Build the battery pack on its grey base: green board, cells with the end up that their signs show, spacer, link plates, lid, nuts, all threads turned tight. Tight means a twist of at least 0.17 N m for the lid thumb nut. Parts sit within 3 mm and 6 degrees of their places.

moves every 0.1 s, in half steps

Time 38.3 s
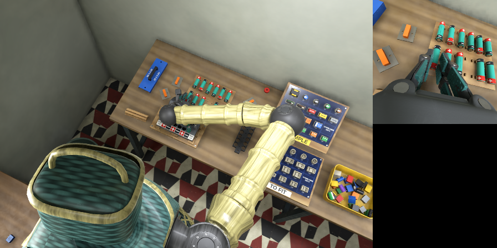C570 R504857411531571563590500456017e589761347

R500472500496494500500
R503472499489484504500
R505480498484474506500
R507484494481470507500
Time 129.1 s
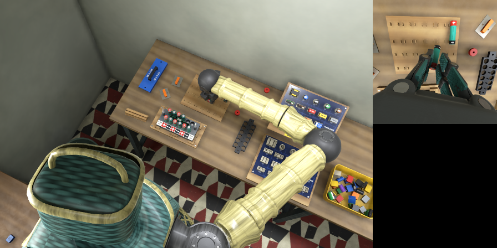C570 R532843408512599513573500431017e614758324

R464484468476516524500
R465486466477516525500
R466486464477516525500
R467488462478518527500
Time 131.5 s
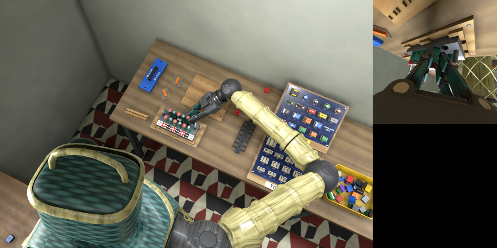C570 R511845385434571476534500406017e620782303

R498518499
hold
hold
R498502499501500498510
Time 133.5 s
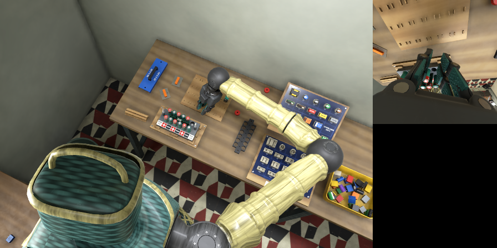C570 R524843395481597488558501418022e617763317

R539500529522484473500e498480510
R539500529521484474500
R537504528523484475500
R539506529523484475500
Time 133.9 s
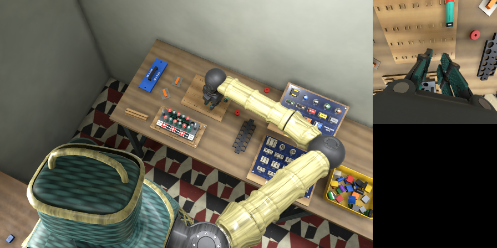C570 R533843401501600502567500426022e617759319

R537506528524484476500
R536506528524484476500
R537508526526482477500
R534508522525482479500
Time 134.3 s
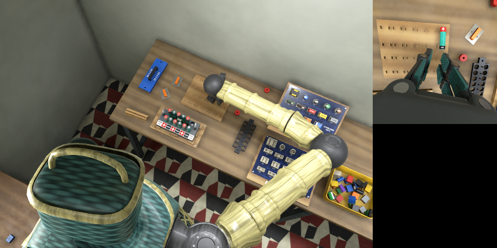C570 R541844407518596521576500435022e618756319

R528510520527484480500e509508485
R525510518529484480500
R524512515528484482500
R519512511528484482500
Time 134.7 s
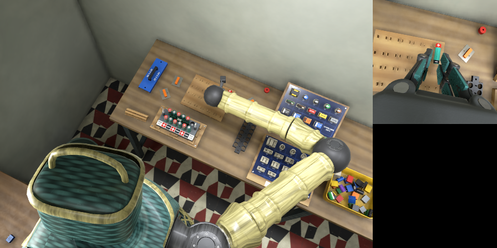C570 R548847412528585545585500447022e620758315

R513512506527484484500
R507510503525486485500
R504508502520490490500
R500504500511494494500
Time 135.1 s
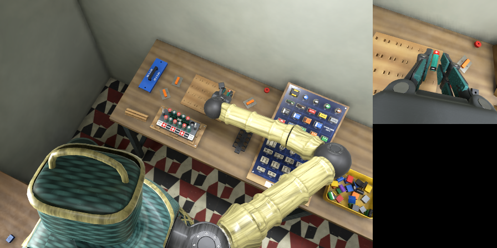C570 R550849413531572562589500455022e622761312

R500502500
R500500500
hold
hold
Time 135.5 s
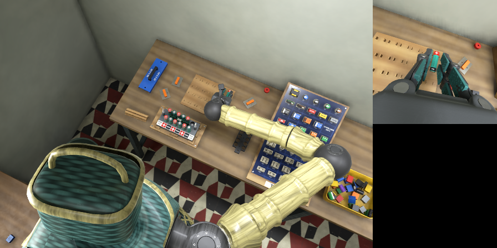C570 R550849413531571563590500456022e622761312

R504514497
R506526496502502501500
R506528496
R504524497
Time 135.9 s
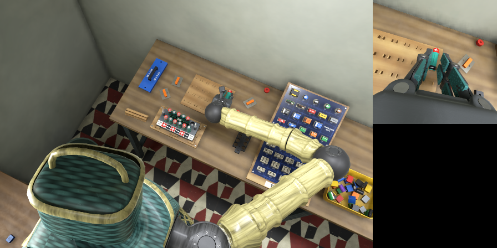C570 R551854413531570564590500455022e622763311

R501520498
R498518499
hold
hold
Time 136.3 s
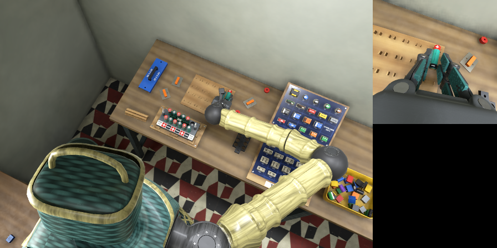C570 R551857413531570564590500456022e621765311

R500500500
R500500500500500500478
hold
hold
hold
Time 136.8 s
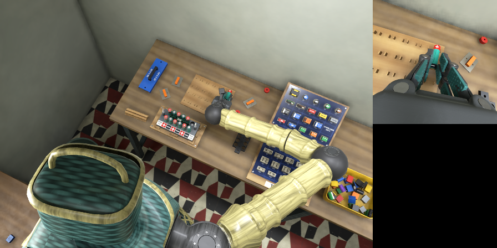C570 R551857413531570564590500456017e621765311

R500492500498502499500
R497478501497502501500
R496470503491504505500
R495474502482510511500
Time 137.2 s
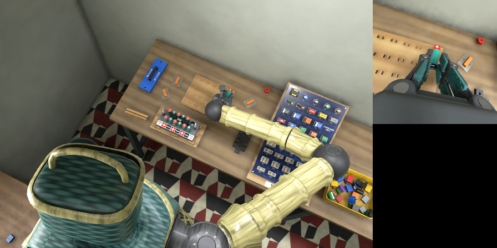C570 R551853413531574559588500453017e621763312

R490478498474514514500
R485480495471516515500e494482517
R480478491472516518500
R474480484471516520500
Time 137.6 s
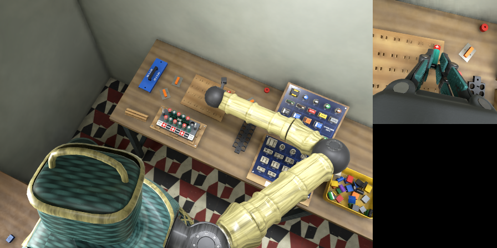C570 R548849411527588539582501443017e620759315

R472478480471516520500
R468478479473518520500
R465480475475518521500
R464480472474516523500
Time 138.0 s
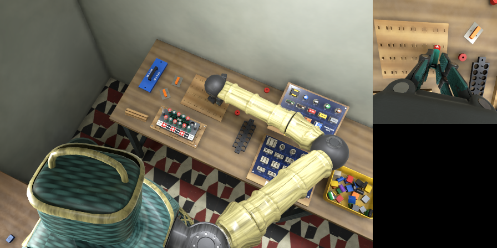C570 R542845407517596520575500434017e619756318

R463482470474516523500
R462482469476516524500
R460484468477516525500e501516494
R461486466477516525500
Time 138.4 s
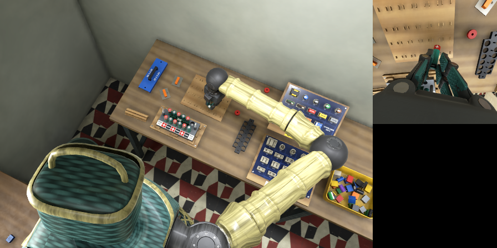C570 R534841400501600502567501426017e618758318

R463490465479516526500
R463490465478516527500
R465492466478518527500
R467494467480518528500
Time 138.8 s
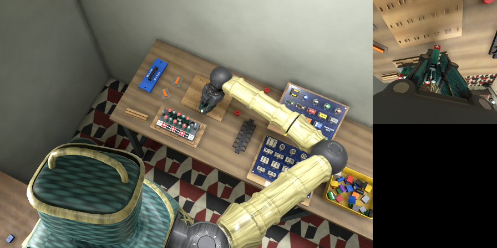C570 R526838393481597487557500418017e619761315

R469498468482516529500
R471498471484516530500e510536469
R477500474484516530500e510540465
R480502477484516530500
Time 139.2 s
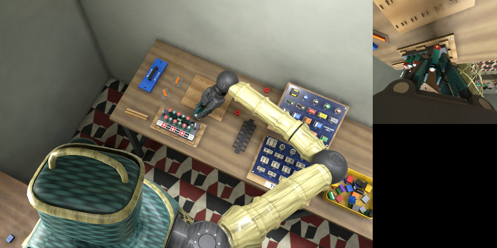C570 R519838386456587478545501411017e622768309

R484506482486516531500
R487510485486516531500
R493508490490514526500
R496508494493512519500
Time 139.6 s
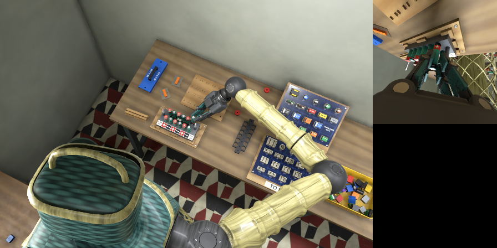C570 R517840383438575476536501407017e623775301

R499506497495508511500
R499502497497502505500
hold
hold
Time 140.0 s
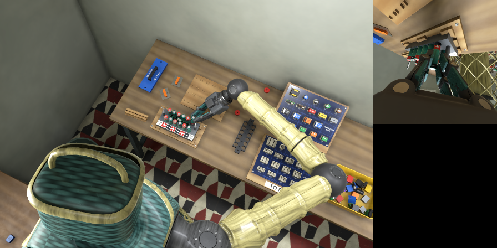C570 R517840383433571477533501406017e624777299

R496508498
R495514497
R495518497
R498520499
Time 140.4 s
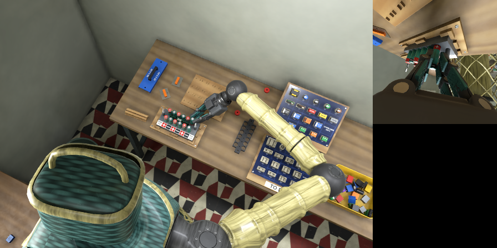C570 R516843383433571477533501406017e623778299

R500524500
R499526502e494518499
R499518502498500499500
hold
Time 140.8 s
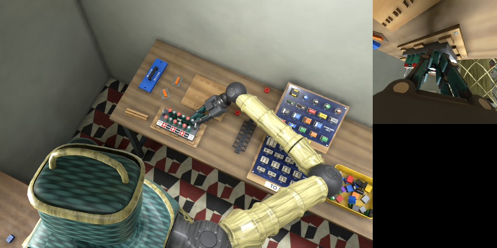C570 R516847383433570476533500406017e622781300

R498502499
hold
R498502499500500500510
R498502499500500500505
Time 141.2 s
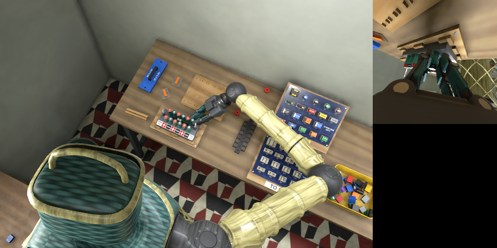C570 R516848383433570476533500406026e622781300

hold
hold
R502496501
R512484503
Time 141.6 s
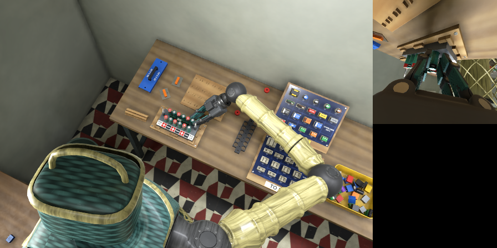C570 R517847383433571476533500406022e622781299

R525470503501500498500
R545470499503492493500
R559478492507484485540
R563488487507480481540e514468493
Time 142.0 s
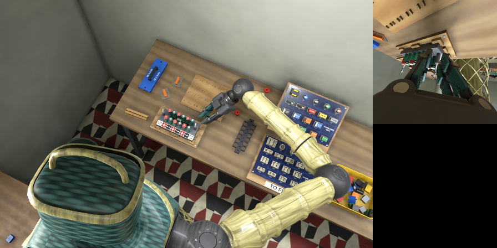C570 R527842382440576475540501408029e625775298

R564494486508476477540e515468492
R569500484511474476540e516468490
R572502483513474477525e519466482
R574506479515474478500e519468478
